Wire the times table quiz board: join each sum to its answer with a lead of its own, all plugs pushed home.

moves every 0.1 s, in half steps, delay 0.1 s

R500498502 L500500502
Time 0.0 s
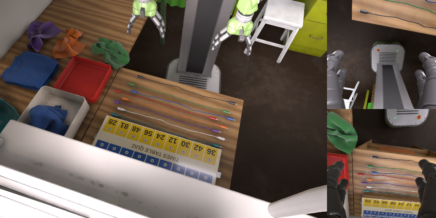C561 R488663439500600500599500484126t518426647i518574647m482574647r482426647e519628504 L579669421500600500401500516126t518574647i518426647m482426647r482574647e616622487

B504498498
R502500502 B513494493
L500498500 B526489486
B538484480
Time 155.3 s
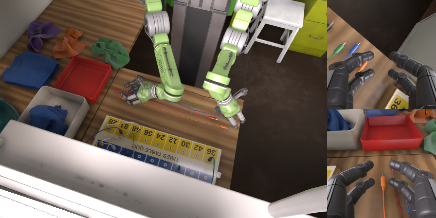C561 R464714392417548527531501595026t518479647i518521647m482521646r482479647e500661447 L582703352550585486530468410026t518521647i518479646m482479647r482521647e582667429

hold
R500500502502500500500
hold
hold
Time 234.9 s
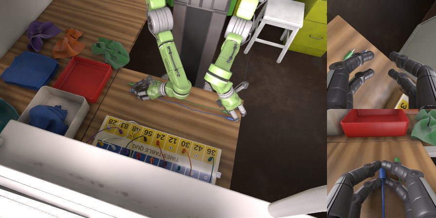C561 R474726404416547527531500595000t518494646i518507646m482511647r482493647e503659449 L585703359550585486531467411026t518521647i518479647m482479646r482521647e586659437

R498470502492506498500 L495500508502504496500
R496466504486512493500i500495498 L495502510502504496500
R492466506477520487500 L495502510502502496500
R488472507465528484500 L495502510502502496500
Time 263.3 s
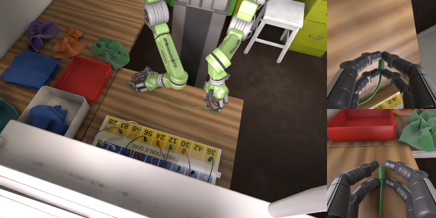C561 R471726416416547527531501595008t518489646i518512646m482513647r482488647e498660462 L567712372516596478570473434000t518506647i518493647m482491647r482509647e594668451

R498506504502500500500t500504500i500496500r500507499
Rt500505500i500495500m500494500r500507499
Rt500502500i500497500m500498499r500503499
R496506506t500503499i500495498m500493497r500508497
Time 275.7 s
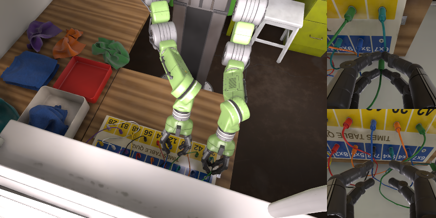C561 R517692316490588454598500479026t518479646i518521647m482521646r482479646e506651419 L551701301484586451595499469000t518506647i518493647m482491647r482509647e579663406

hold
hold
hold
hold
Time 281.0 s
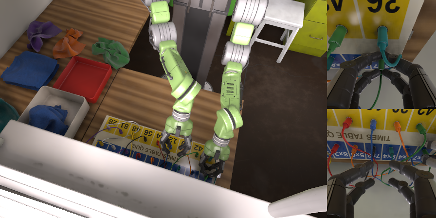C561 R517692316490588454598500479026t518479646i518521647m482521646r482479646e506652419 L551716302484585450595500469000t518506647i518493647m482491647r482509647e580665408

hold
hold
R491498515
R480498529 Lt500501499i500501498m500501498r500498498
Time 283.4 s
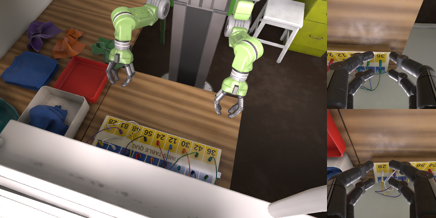C561 R460692392486588454595499470026t518479646i518521647m482521646r482479646e500667484 L569691355486588454595500470026t518521647i518479646m482479647r482521647e590669453

hold
hold
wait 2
R502500500 L500500500
hold
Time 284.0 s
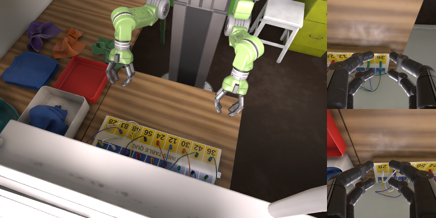C561 R460692392486588455595500470026t518479646i518521647m482521646r482479646e500667484 L570691357485588456595500469026t518521647i518479646m482479647r482521647e590668454

hold
hold
hold
hold
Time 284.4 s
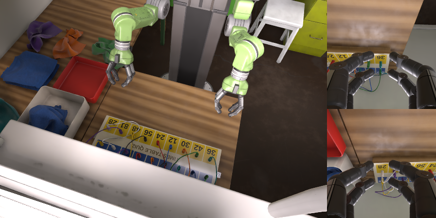C561 R460692392486588455595500470026t518479646i518521647m482521646r482479646e500667484 L570691357486588456595500469026t518521647i518479646m482479647r482521647e590668453

hold
hold
hold
hold
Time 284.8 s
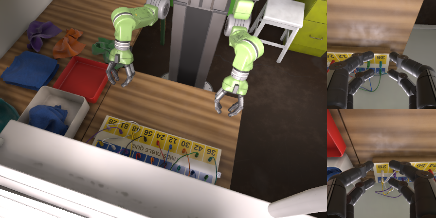C561 R460692392486588455595500470026t518479646i518521647m482521646r482479646e500667484 L570691357486588456595500469026t518521647i518479646m482479647r482521647e590668453

done
